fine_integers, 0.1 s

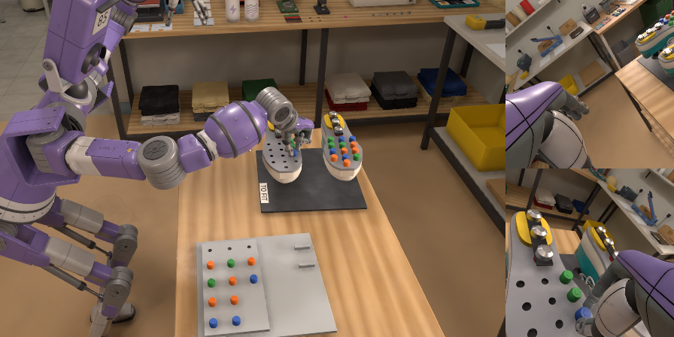R 705 -148 162, 3 2 -100, 74 67 4, 5, tips 16 31 124, 16 59 126, 7 45 63, -10 43 56. L 421 330 358, 0 0 -100, -100 0 0, 96, tips 15 12 123, 21 -106 124, 4 -106 125, -13 -107 122. Base. Camera 494 -1205 911, 7 79 -60, 100 -10 -1
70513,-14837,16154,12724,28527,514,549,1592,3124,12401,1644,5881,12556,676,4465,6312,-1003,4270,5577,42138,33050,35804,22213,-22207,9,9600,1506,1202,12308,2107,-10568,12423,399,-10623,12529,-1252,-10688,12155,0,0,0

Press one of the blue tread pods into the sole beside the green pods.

70510,-14838,15854,12729,28540,496,0,1792,4724,11901,1844,4181,11956,674,4469,6308,-1001,4273,5569,42148,33041,35800,22213,-22207,6,9600,1506,1202,12308,2107,-10568,12423,399,-10623,12529,-1252,-10688,12155,0,4,1
